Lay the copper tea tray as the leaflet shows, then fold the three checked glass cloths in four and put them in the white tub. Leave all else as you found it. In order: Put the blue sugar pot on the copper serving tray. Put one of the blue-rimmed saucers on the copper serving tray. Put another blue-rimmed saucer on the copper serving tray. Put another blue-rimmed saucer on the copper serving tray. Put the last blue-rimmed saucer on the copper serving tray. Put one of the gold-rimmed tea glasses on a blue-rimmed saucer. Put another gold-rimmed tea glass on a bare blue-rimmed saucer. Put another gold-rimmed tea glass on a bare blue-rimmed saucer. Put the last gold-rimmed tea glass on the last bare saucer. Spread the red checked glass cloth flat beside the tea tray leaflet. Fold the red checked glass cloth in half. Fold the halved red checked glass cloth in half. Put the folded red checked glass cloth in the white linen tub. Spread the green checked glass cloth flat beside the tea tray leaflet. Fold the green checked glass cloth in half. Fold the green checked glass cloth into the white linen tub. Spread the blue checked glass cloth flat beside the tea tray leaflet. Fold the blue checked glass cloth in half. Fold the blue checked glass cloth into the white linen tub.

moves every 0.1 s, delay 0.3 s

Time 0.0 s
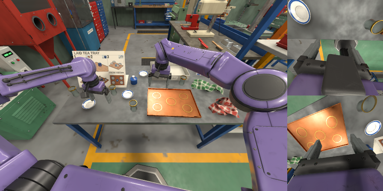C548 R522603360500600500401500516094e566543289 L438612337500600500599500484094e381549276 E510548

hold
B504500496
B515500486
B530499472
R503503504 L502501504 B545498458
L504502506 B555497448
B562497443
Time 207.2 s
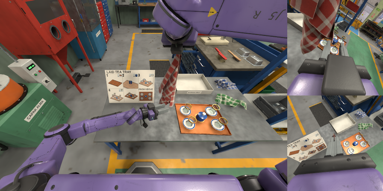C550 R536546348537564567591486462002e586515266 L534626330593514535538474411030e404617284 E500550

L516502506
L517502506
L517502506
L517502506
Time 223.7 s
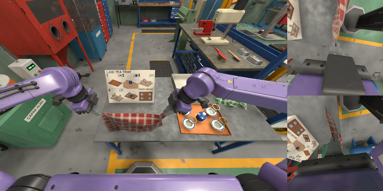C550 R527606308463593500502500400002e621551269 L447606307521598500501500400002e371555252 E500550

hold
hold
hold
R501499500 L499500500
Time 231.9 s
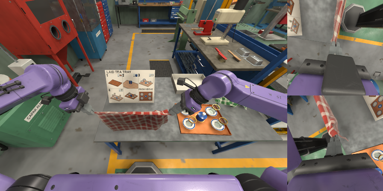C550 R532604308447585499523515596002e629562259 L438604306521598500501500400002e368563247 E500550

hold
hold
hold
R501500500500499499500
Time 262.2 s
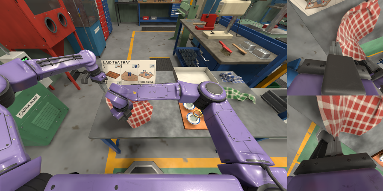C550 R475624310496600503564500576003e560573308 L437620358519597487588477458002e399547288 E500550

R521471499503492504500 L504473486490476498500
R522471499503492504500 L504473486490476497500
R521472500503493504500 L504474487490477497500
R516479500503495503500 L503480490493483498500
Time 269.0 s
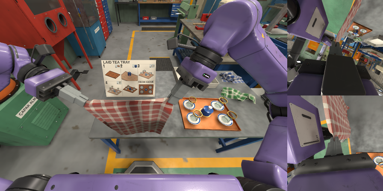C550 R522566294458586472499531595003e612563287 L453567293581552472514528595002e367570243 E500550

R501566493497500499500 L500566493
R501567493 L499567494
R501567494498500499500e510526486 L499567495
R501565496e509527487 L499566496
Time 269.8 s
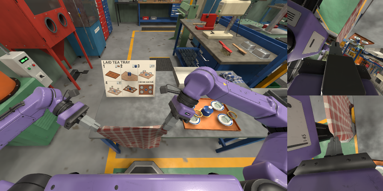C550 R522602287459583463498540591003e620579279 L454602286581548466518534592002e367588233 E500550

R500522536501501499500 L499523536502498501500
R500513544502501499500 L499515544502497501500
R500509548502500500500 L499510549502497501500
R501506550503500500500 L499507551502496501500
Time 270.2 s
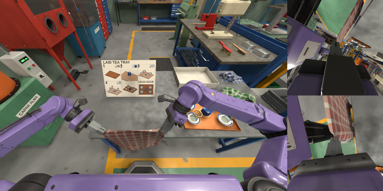C550 R522616290458582461498542591003e621584278 L454616289581549467517534592002e366586235 E500550

R501505550 L499506552502496501500
R500505551503500500500 L499505552502496500500
R500505551 L499505552502496500500
R500505552503501499500e481499519 L499505552502496500500
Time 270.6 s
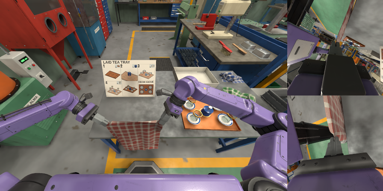C550 R522620303459583463498540592003e617584282 L454620302581549470515533593002e367571248 E500550

R500504551e479501519 L499505552502496500500
R500504551503501499500e478500519 L499505552502496500500
R500504551e477497519 L500505552502496500500
R500505551503500500500 L500505552502496500500
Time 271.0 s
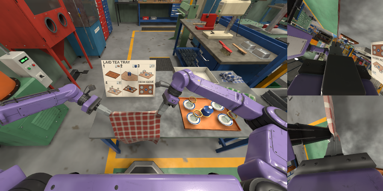C550 R521621318458584465498538592003e612584288 L453621317583550474511531594002e373562262 E500550

R501505552 L500505552502496500500
R500504552503500500500 L500504552502496500500
R501504551 L500505552502496500500
R500504551503500499500 L500505552502496501500
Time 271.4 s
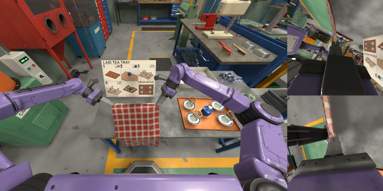C550 R521622333458585467499536593003e605583294 L453623332584550478507530595002e379560273 E500550

R500505551503500499500 L500505551503496501500
R500504547 L500504548
R500504542503501500500 L500504543502497500500
R501503533 L500503534502497500500
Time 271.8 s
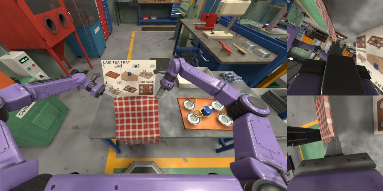C550 R521623348458585468498534594003e596581300 L453624347585550482503529596002e386561283 E500550

R501502524 L500503524
R501501515 L500501515
R501500508501500499500
hold
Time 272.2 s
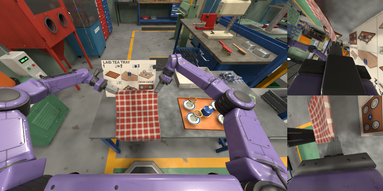C550 R521624361458586470498532595003e585579304 L453625360585550486500527596002e394565291 E500550

L500501501
R500501500
hold
hold
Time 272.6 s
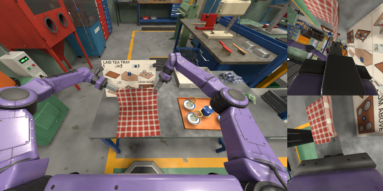C550 R521624365458586471499531595003e581578306 L452625364585550487499526597002e397566293 E500550

hold
hold
hold
hold
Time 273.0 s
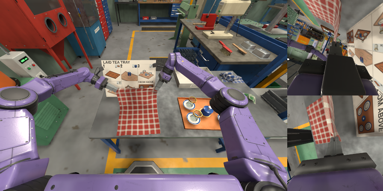C550 R521624365458586471499531595003e581578306 L453625364585551488499526597002e397566293 E500550

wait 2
R501500497502500500500 L500500496501500501500
R501501493504500500500 L500501492503500501500
R502501486508500500500 L501501484507500502500
R502502478512500500500 L503501475511500502500e474486476
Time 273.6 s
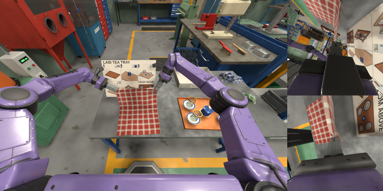C550 R521625365459586471499531595003e581578306 L453625364585551487499526597002e397566294 E500550

R502502471517500500500 L504502466514500503500e467486468
R502502465520500500500 L505503459517501504500e463487460
R501504461521500501500 L506505456519501504500
R502506459520500501500 L506508455520501504500
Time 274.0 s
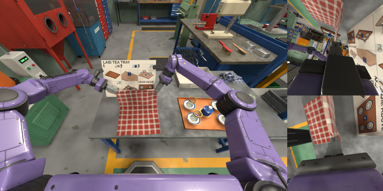C550 R521625361459589479499523597003e588580303 L453626359584553491498519598002e393564290 E500550

R502511458517500501500 L506512455519500504500
R502514458514500501500e536513468 L505515456519500505500
R502517458513500501500e531513469 L505517457519500505500
R502519459512500500500e527513470 L504518458519500505500
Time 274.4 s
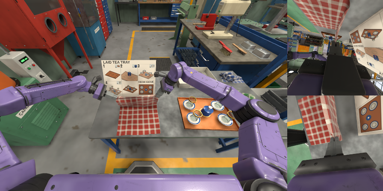C550 R522627351459591498499502600003e603583295 L455628347582557501498501600002e382560278 E500550

R502520459511500499500 L504519459518500504500
R502521460510500499500 L504520460517499504500
R503523462510500497500 L504522462516499504500
R503525465509501496500 L504523464515499505500e487523464
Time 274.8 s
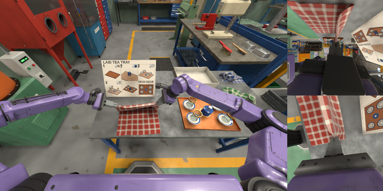C550 R523632338458590510499488599003e614586286 L456633334579560513498481598002e374562265 E500550

R502527467509501494500 L504525467513499505500
R502528470509502492500 L504526469512498505500
R502529471508502491500 L504526471511498504500e496510481
R502529472508502491500 L504526473510498504500e499499492
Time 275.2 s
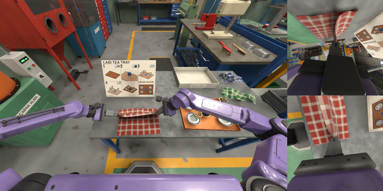C550 R524639327461590520499478598003e619589279 L457640323576561524499465594002e369567253 E500550

R502528474507502492500 L503525474508499504500e501492500
R501527476506502494500 L502524476507499503500e501491503
R501525479 L501523479e501498503
R501523481502501498500 L501521481503500502500e500502502
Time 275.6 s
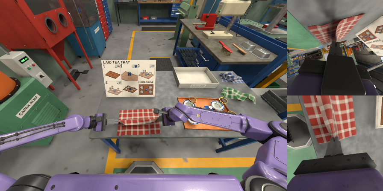C550 R524648319469591528499470595003e621591276 L458648315572561532498455589002e367572246 E500550

R501520483 L501519484e499505501
R501517485 L501516486e500506501
R501513489 L501513489500500500500e500505501
R500510492 L501509493e500505501
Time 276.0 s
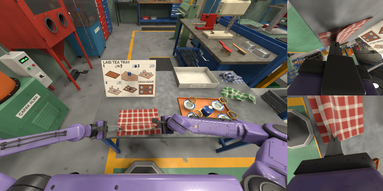C550 R525655313473591532499466594003e620594276 L459654309571561535499451587002e367570247 E500550

Le500504500
R500503498
L500501499
hold
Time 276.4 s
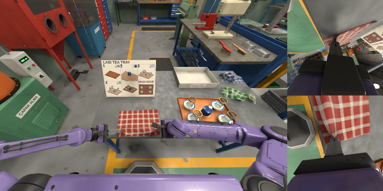C550 R525659309474591532499466594003e620595274 L459658305571561536499450587002e367572247 E500550

hold
hold
R500500500500500500526 L500500500500500500526
hold
hold
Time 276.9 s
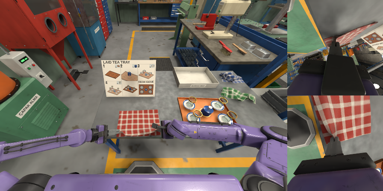C550 R525660308474591532499466594003e620596274 L459659304571561536499450587002e367572247 E500550

hold
hold
hold
R503499500499500499500 L497498499
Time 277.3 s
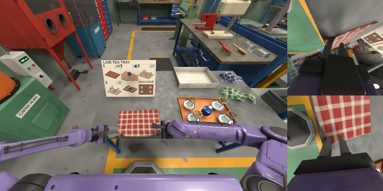C550 R525660308474591532499466594029e621596274 L459659304571561536499451587028e367572247 E500550

R506498501497500498500 L495496498
R510497502495501497500 L492493496
R511496502494501497500 L491492495
R512496502493501496500 L491491494
R513495502493502496504 L491490495500500500504
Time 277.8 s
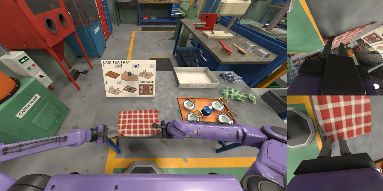C550 R526660308475592531499467595029e621595274 L458658304571561536499450587028e367572245 E500550

R515493505491504496500e501492502 L490488495500502502500e505468505
R517491508489507495503e500492504 L490486496499503505508
R517488513488512495500 L492485498498507509500
R514485518489516495503 L499482501497510514503
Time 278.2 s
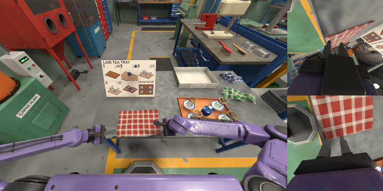C550 R529659309479594525499474597033e621594274 L456656303571561536499451587032e367570242 E500550

R511484521490520496500 L506483504496513517500
R508484523491523496504 L512485504496515518503
R507483525492524496500 L515485505496516519500
R507483525492524496503 L515485505495517519504
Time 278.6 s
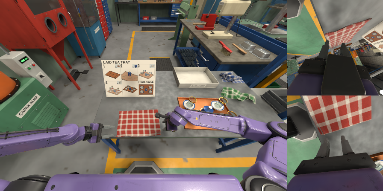C550 R534655313486598516509485598039e621591276 L453651302566568530510452587039e370556247 E500550

R507483525492524496500 L514485506495517520500
R507483524492525497500 L513485506495517520500
R506484523492524497500 L512485506496516520500
R505484523493523497500 L511486505496515519500
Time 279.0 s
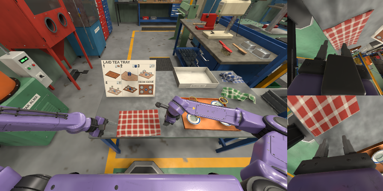C550 R536650320493599510533493594046e617589281 L457646304555582516532461586046e385536262 E500550

R504486519494519497500 L509488505497512516500
R503489514496515497500e490499510 L507490504497509512500
R502493509 L504494503498506508500
R501496505499505499500
